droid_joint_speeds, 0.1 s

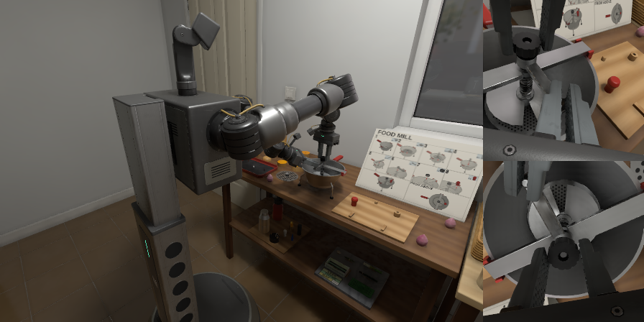R joints 104 11 -115 68 -75 21 154, 628 -164 168, 0 0 -100, 13 99 0, 32. L joints 85 -2 -111 100 -18 -61 -60, 555 -169 155, 73 -54 -42, -59 -80 0, 6. Torso joints 710. Base. Camera -323 -751 623, 56 72 -41, 78 -63 -2

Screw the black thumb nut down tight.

[0.00, 0.00, 0.00, 0.00, 0.00, 0.00, 0.00, 0.64, 0.00, 0.00, 0.00, 0.00, 0.00, 0.00, 0.00, 1.00, 0.000, 0.000, 0.000, 0.00]
